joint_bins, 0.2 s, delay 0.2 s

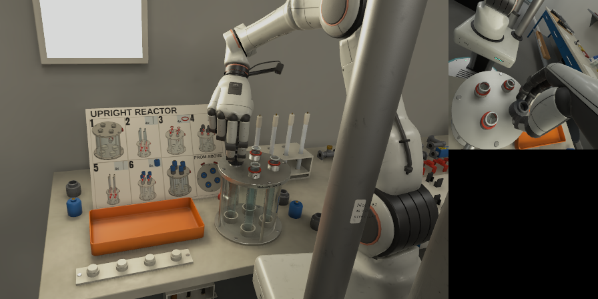R joints -18 22 92 -23 122 168, 459 184 229, 0 0 -100, -97 25 0, 33, tips 20 39 176, 34 94 178, 9 93 178, -15 60 80, -31 59 72. Torso joints 494. Base. Camera -405 374 642, 89 -16 -42, -15 -99 7

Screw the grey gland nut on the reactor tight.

128 128 128 129 127 129 76 128 125 128 128 131 128 128 131 128 128 128 128 128 128 128 128 128 128 128
